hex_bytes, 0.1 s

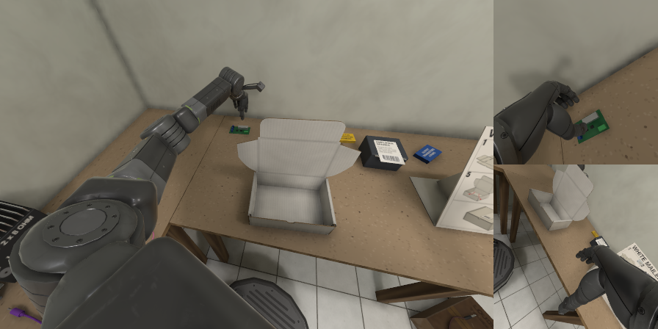R 450 359 -20, -3 100 7, -34 -8 94, 96, tips 15 -12 123, 21 106 124, 4 107 125, -12 107 122, -28 104 102. L -35 469 717, 0 100 0, -15 0 -99, 46, tips 15 -16 124, 21 -77 126, 4 -77 125, -12 -78 122, -28 -80 109. Base. Head 35 46. Camera 1340, -3 76 65, 100 4 0

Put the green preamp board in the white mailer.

8008008008008008000008008008008008008008008008008008008008008008008017FD8B1800800800865800800800800800800800800800800800800800800800800800800800800
